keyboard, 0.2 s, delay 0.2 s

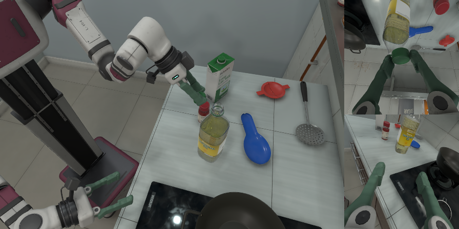R -173 595 189, 79 33 52, 57 -9 -82, 68. L 51 457 402, 59 79 -18, 0 22 98, 35. Camera 742, -4 81 59, 100 5 0

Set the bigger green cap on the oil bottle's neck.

L> d13 r10 s9 k1 q7 l2 x34
